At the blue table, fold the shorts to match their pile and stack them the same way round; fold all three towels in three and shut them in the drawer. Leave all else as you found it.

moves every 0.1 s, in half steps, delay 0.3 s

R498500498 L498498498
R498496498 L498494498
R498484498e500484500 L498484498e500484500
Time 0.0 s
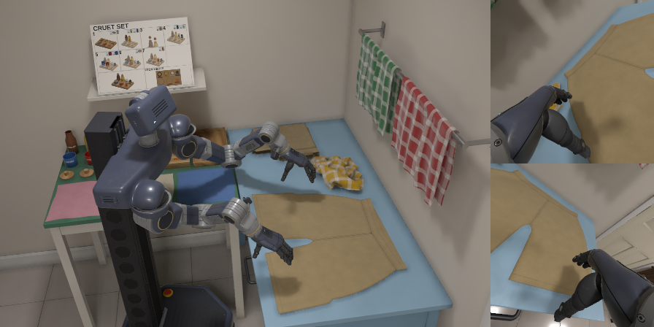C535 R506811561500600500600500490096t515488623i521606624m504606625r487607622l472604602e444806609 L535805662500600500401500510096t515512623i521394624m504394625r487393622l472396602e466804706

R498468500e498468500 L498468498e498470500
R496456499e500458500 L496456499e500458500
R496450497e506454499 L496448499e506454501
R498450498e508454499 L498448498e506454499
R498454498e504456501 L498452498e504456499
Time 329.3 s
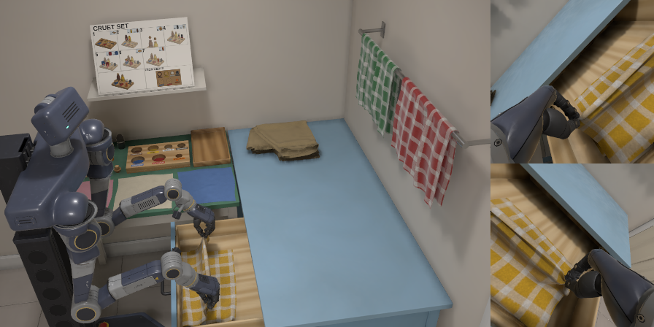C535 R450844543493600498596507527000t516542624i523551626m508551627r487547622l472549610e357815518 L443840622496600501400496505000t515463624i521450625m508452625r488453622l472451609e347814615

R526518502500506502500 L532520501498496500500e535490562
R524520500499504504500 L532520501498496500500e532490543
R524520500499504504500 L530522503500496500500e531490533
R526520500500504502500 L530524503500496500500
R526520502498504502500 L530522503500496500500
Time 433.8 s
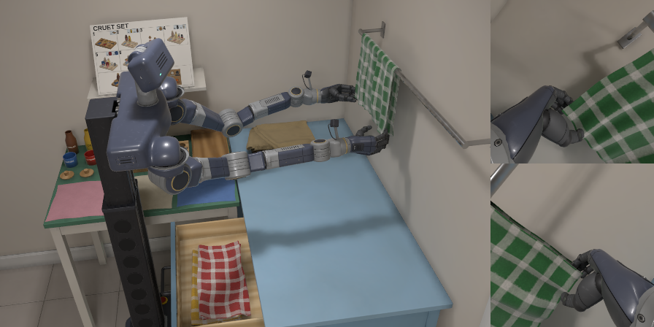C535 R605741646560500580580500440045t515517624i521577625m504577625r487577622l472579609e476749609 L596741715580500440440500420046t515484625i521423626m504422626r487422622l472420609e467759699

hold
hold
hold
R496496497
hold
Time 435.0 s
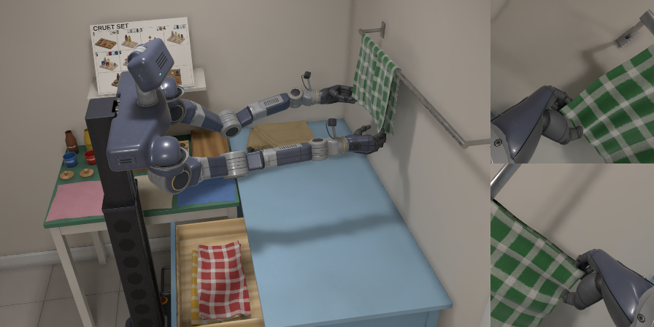C535 R604741647560500580580500440034t515522624i521571625m504571625r487571622l472572609e475749609 L595741714580500440440500420031t515477625i521430626m504430626r487429622l472426609e466760699

R501496492t500504500i500495500m500495500r500495500l500495500 L500496500t500494499i500506499m500506499r500506500l500505500
R501498492t500504500i500495500m500495500r500495500l500495500 L498498500t500494499i500506499m500506499r500506500l500505500
R499498494t500504500i500495500m500495500r500495500l500495500 L498498500t500494500i500505500m500506500r500506500l500506500
R499498496t500504500i500495500m500495500r500495500l500495500 L500496500i500504500m500505500r500506500l501506500
R501496494t500504500i500495500m500495500r500495500l500495500 L500496502t500496500i500504500m500505500r500506500l501506500
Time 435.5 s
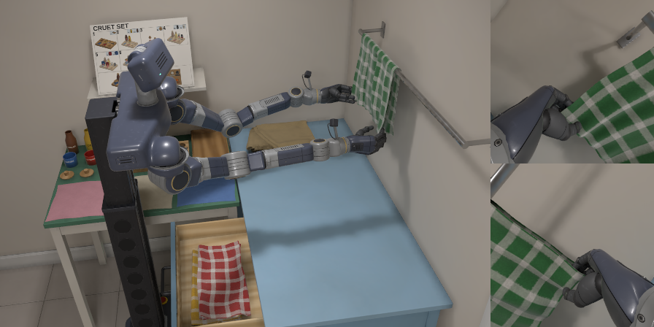C535 R605741646560500580580500440022t515527624i521563625m504564625r487564622l472565609e476749609 L596741715580500440440500420014t515468625i521439625m504439625r487438622l472433609e467759699

Rt500504500i500495500m500495500r500495500l501495500 Lt500495500i500505500m500505500r500506500l500506500
R501498494t500505500i500495500m500495500r500495500l501495500 L498496500t499495500i500504500m500505500r500506500l500505500
R501498494t500505500i500494500m500494500r500495500l500495500 L498496500t499495500i500505500m500505500r500506499l500505500
R501498492t500505500i500494500m500494500r500495500l500495500 L498496500t500493499i500506499m500506499r500505499l500506500
R499496494t500505500i500494499m500494500r500495500l500495500 L498498500t500492499i500507498m500506499l500506500
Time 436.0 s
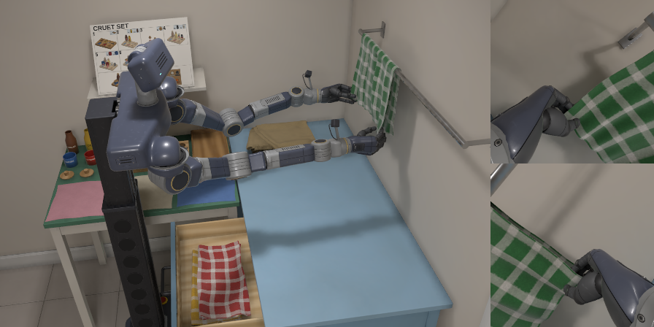C535 R606741646560500580580500440008t515533624i521556626m504556626r487556622l472557609e477749608 L597741716580500440440500420000t516461625i521446626m504447626r487447622l472443609e468758699

Rt500505500i500495498m500495499r500495500 L498498500t500489496m500504498
R497496495t500506500 Lt502474489i498514494m501507496
Rt500508500 L496496497t504462480i497522490m501510494
Rt501510497i499495499m500497499 Lt504459478i498524489m501511494
R496498497t502524490i498486495m501493497
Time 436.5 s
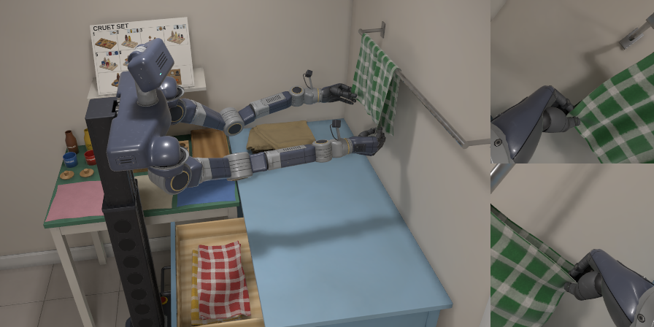C535 R606741645560500580580500440000t515538625i522550625m504548626r487548622l472549609e478749607 L597741717580500440440500420000t516460626i521447626m504451625r487453621l472451609e469757698

Rt504536480i497478490m501489494
Rt505539478i497477489m501489494
Ri496478489 Lt503462478m498507495
Li497526488
Lt502463479
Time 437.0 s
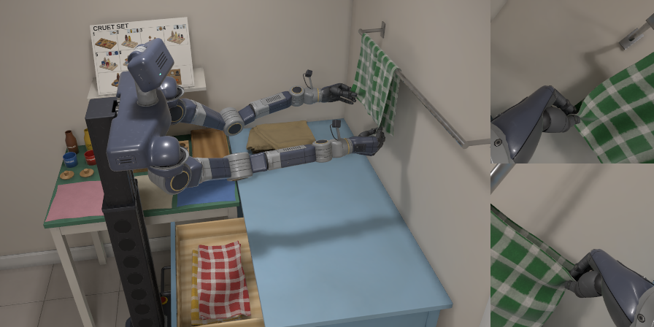C535 R606741645560500580580500440000t516541625i522549625m506547626r487547622l472549609e478749607 L597741717580500440440500420000t518457625i521446627m507454624r487453621l472451609e469757698

hold
hold
R495496495 Lm498506497
hold
hold
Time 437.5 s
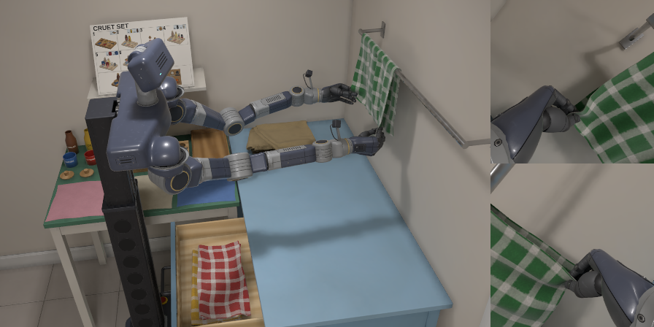C535 R607741645560500580580500440000t516541625i522549625m505547626r487547622l472549609e478749606 L597741717580500440440500420000t519455624i522445627m507455623r487453621l472451609e469757698

hold
hold
hold
hold
R485488494499500504500 L485492496499500504500
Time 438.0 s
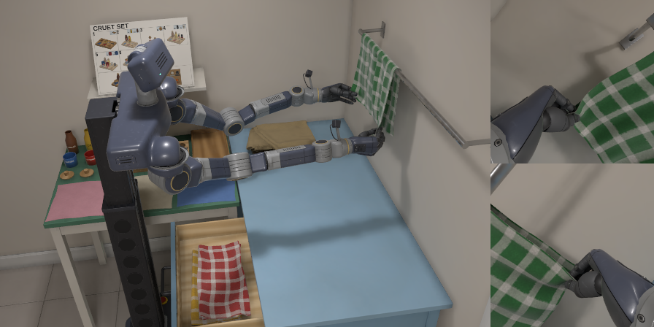C535 R606741644560500580580500440000t516541625i522549625m505547626r487547622l472549609e478749607 L597741717580500440440500420000t519454624i522445627m504458622r487453621l472451609e469757698

R473482490498500510500 L470488495498500510500
R459480492498500516500 L454484495498500516500
R451484490497500522500 L447480492497500520500e456500548
R447488490496500524500e465396543 L445482489497500522500
R451490488496500524500e469402528 L449484490497502522500
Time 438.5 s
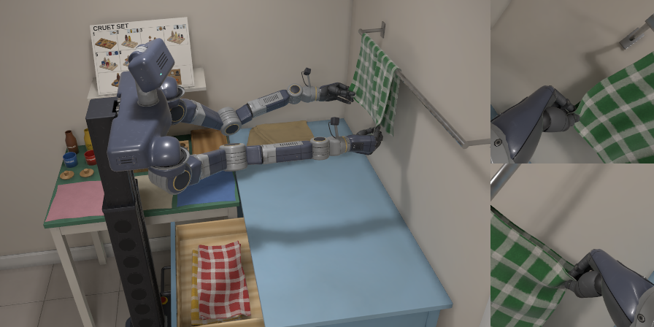C535 R603739643560504580580503440000t516541625i522549625m505547626r487547622l472549609e474743613 L593740717580504440440496420000t518454624i522444627m504458622r487453621l472451609e466758702

R463492488497500518500e480414513 L461488490497502518500e490498511
R473494492498500512500e489436504 L473490492498500514500e492496513
R487496494499500508500e496466499 L486494496e494494513
Re500490498
hold
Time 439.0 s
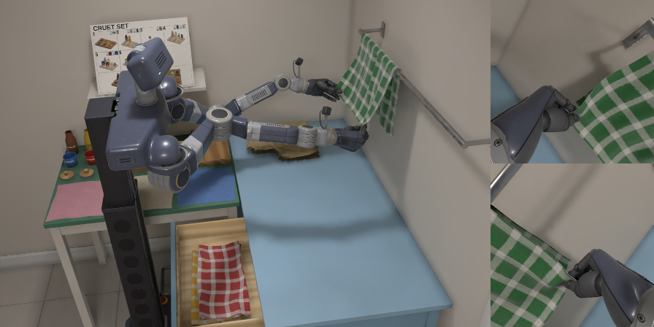C535 R591736641558517580578517440000t516541625i522549625m505546625r487547622l472549609e463717625 L581737716578517440442483420000t518454624i522444627m504458622r487453621l472451609e456759710

hold
L497498495
R497498495
hold
hold
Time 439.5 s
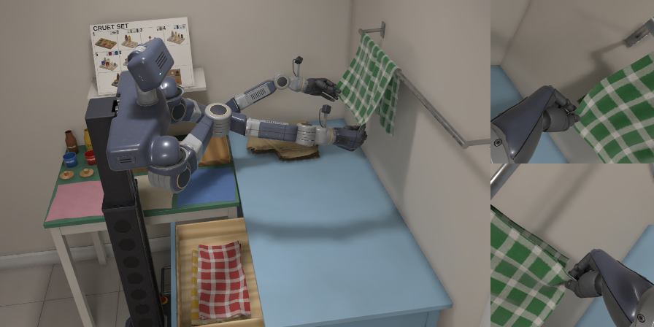C535 R590736641558518580577518440000t516541625i522549625m505546625r487547622l472549609e462713625 L580737716578518440442482420000t518454624i522444627m504458622r487453621l472451609e455758712

hold
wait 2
Re504526501
Re499550504
Re500564500
Re503562496
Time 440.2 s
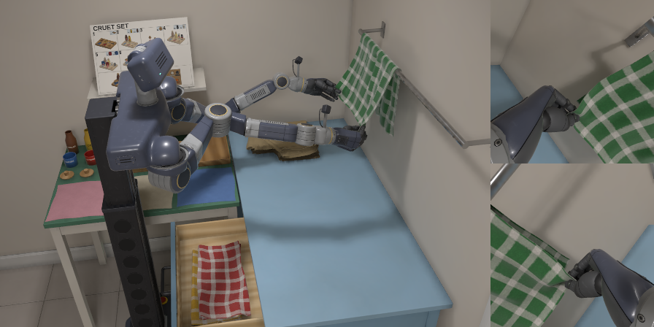C535 R590736641558518580578518440000t516541625i522549625m505546625r487547622l472549609e462715625 L580737716578518439442482420000t518454624i522444627m504458622r487453621l472451609e455758712

Re503560492
R499498496e508562487
Re511564481
Re512564478
Re514560474
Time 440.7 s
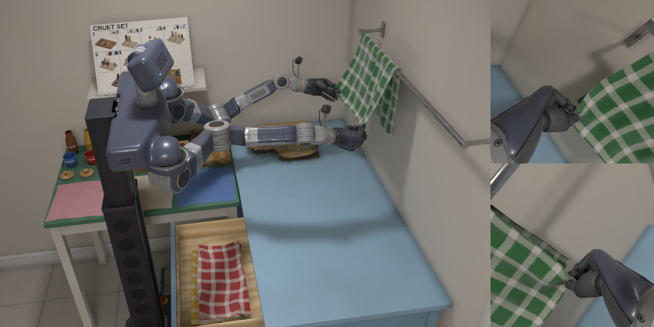C535 R590736641558519579577518439000t516541625i522549625m505546625r487547622l472549609e462732624 L580736716578518439442482420000t518454624i522444627m504458622r487453621l472451609e455758712

Re517556470
Re520556465
Re517546466
hold
hold
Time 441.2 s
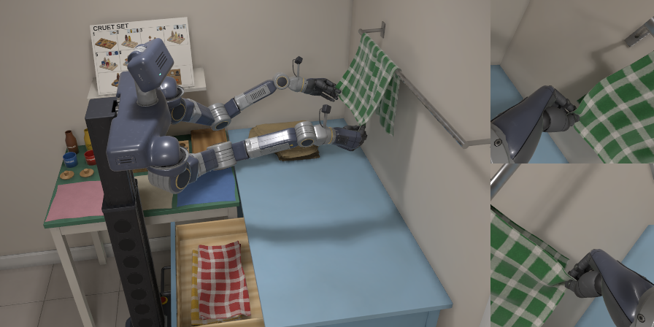C535 R590736641558519579577518439000t516541625i522549625m505546625r487547622l472549609e464745619 L580737716578518439442482420000t518454624i522444627m504458622r487453621l472451609e455758712

hold
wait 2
R483490493500500502500 L483488493500500502500
R466478487499500504500 L465478490499500506500
R448466482499500506500 L447466488499500508500
R439458478499500508500 L438458484499500508500
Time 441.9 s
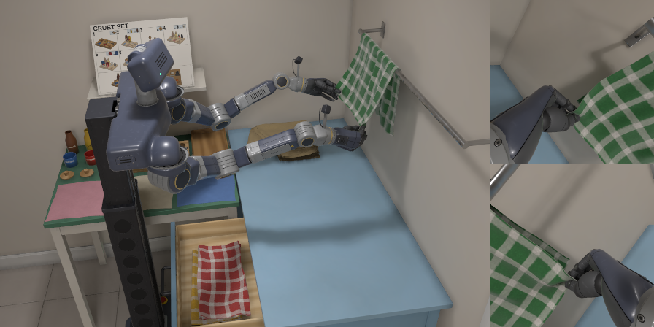C535 R590736641558519580577519439000t516541625i522549625m505546625r487547622l472549609e465751615 L579736716577518439442482420000t518454624i522444627m504458622r487453621l472451609e454758712

R437456476498500510500 L436454480499502508500
R441454475498500510500 L441454479500502510500e482484522
R445454473499500508500 L443454477500500510500e484480522
R446452471499500508500 L445452475499500508500e489482519
R446450469 L445448473e491480517
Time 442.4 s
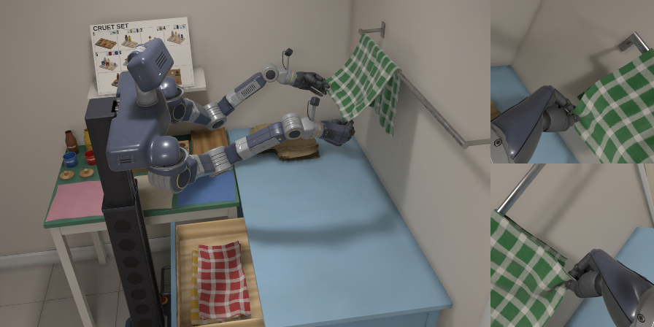C535 R576728637557523579576523439000t516542625i522549625m505546625r487547622l472549609e459751619 L566728713576522439444477421000t518453624i522444627m504458622r487453621l472451609e449759715

R446448467499498504500 L446448471499502504500
R448448468499498504500 L448446468499502504500
R451448466499500504500 L451446466499502504500
R453446464499500504500 L453446466
R455446463 L455446467502500502500
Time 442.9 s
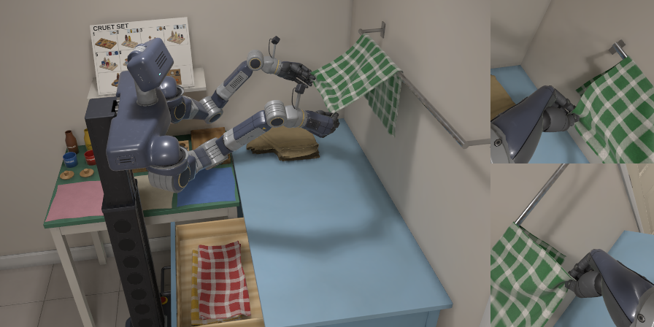C535 R562715630555527579575527439000t516542625i522549625m505546625r487547622l472549609e455745623 L551715707575527439445473421000t518453624i522444627m504458622r487453621l472451609e446753721

R455446463 L455446465e503462517
R458446461 L455446463e504462515
R458446459500500498500 L457446463500502498500e506462511
R460448459 L459446461e509460509
R469458467 L468456469500500498500e509466505
